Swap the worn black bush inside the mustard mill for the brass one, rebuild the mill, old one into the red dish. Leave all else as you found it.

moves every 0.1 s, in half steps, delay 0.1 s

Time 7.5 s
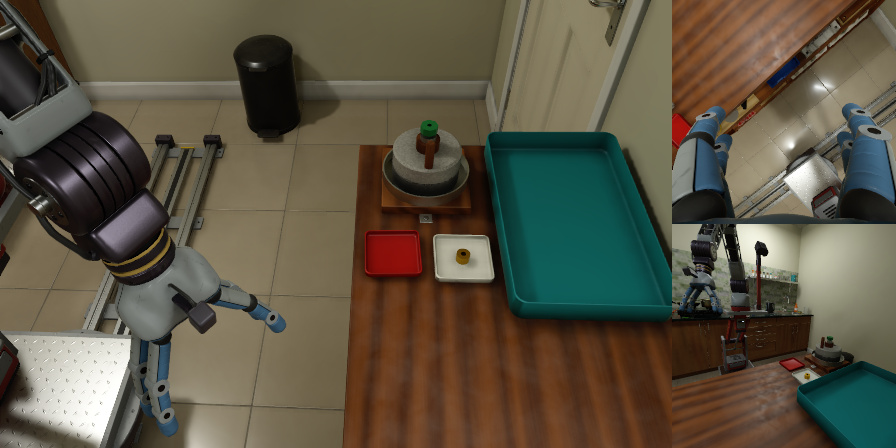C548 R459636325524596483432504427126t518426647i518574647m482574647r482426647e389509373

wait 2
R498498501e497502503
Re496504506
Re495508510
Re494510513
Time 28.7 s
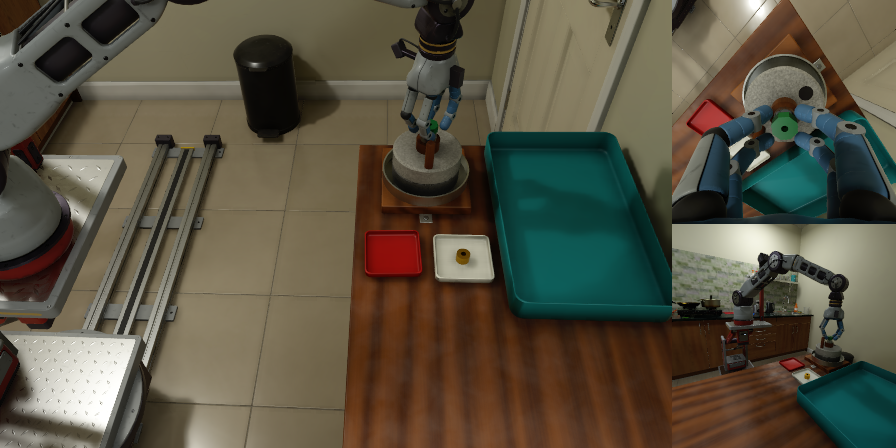C548 R533664456500600500576500565023t519480646i518520646m482520647r482480646e447571430

R500500500500604500500
R500500500500606500500
R500500500500606500500
R500500500499604498500
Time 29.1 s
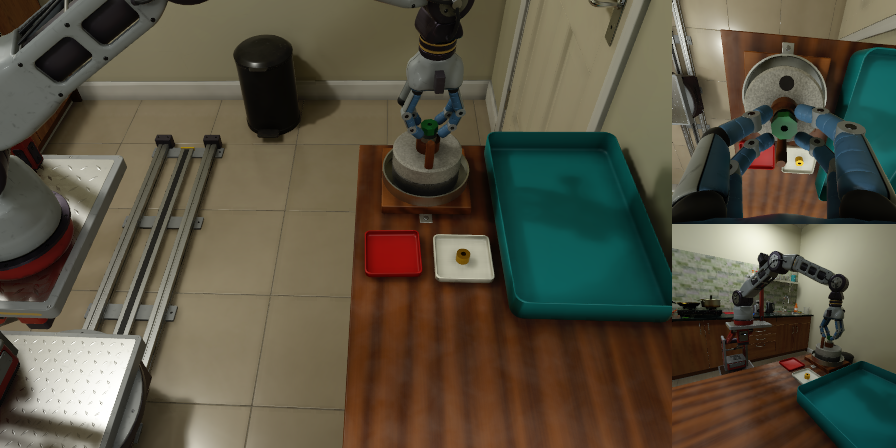C548 R533664456500600500600500494023t519480646i518520646m482520647r482480646e447571430

R500500500499604498500
R500500500500606500500
R500500500500606500500
R500500500500604500500
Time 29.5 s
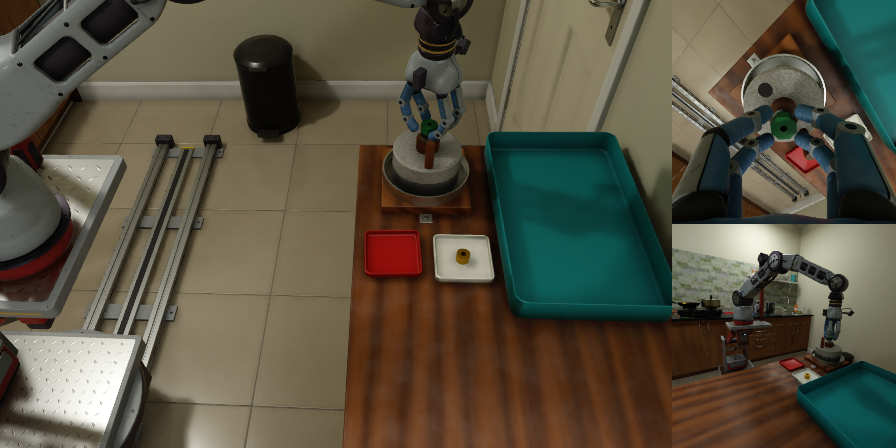C548 R533664456500600500567500425023t519480646i518520646m482520647r482480646e447571430

R500500500500604500500
R500500500500606500500
R500500500500606500500
R500500500500604500500
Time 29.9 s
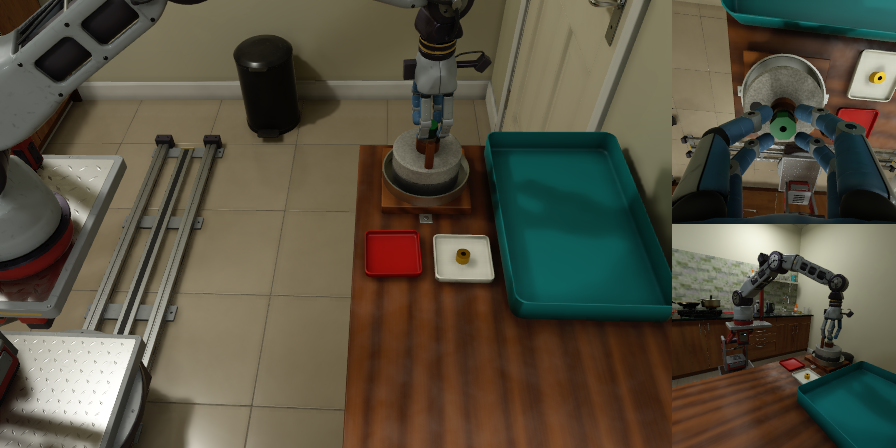C548 R533664456500600500495500400023t519480646i518520646m482520647r482480646e447571430

R500500500500598500500
R500500500500562500500
hold
R500500500500504500500
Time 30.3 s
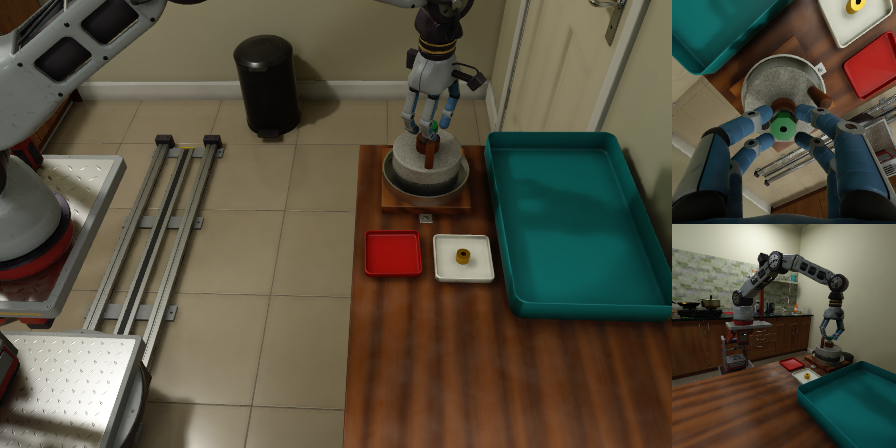C548 R533664456500600500436500423023t519480646i518520646m482520647r482480646e447571430

hold
hold
Rt500501500i500499500m500498499r500501500
Rt500504500i500495500m500494500r500504500
Rt500504500
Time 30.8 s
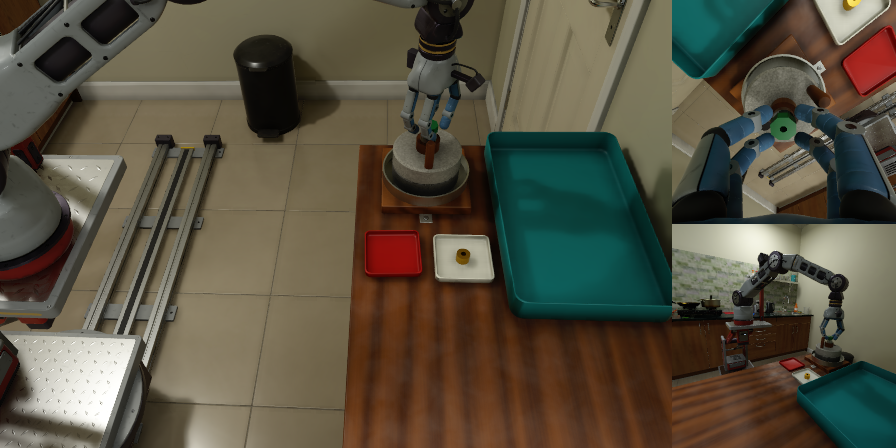C548 R533664456500600500435500424023t519481646i518520646m482519647r482480646e447571430

Rt500504500i500495500r500504500
Rt500504500i500495500m500495500r500504500
Rt500504500i500495500m500494500r500504500
Rt500504500i500495500m500494500r500504500
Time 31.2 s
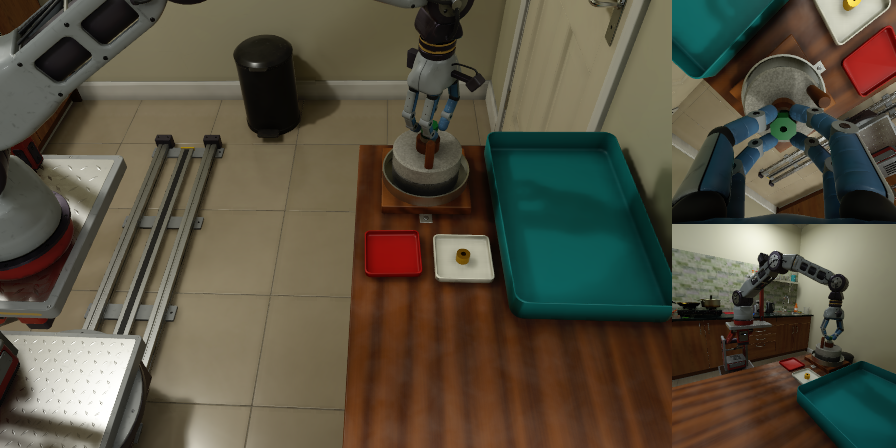C548 R533664456500600500435500424011t519486646i518514647m482513647r482485646e447571430

Rt500505500i500495500m500497499r500504500
Rt500501500i500499500r500501500
Rt500503499i500495498m500492497r500505498
R500500500500492500500t500503498i500494497r500506497
R500500500500456500500i500495498m500493498r500505498
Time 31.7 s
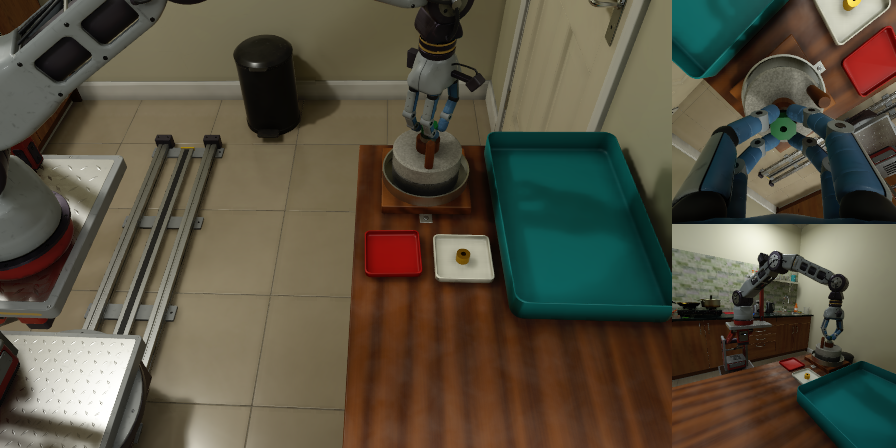C548 R533664456500600500435500424006t519488647i518511647m482511647r482487647e447571430

R500500500500416500500
R500500500500398500500m500495498
R500500500500394500500i500495498
R500500500500392500500m500494498r500506498
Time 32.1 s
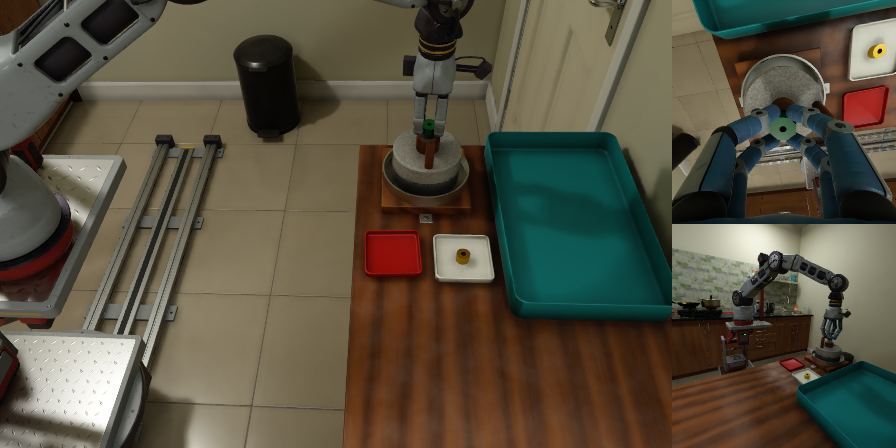C548 R533664456500600500489500401006t519489646i518511647m482510647r482487646e447571430

R500500500500392500500t499504498i500494497m500494497
R498500501500392500500
R498500501500394500500
R498500501500394500500m500494498r500506498
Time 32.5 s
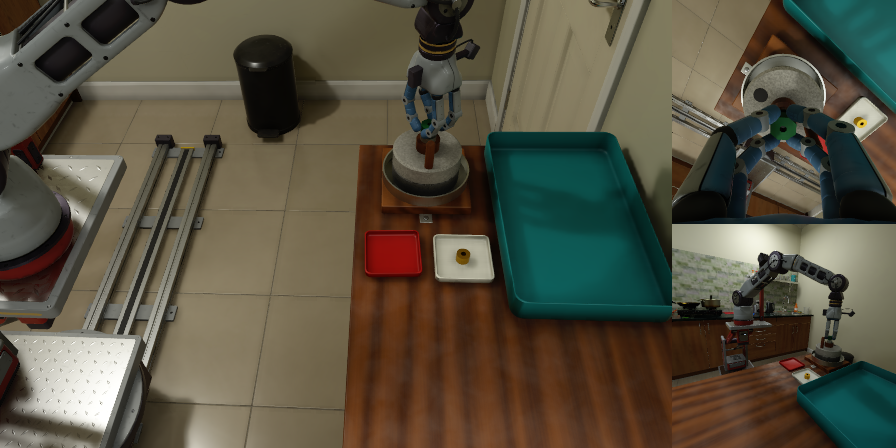C548 R533664456500600500564500423006t519489646i518511646m482510646r482487646e447571430

R498500501501392502500
R498500501501392502500
R499500498500392500500
R499500498500392500500
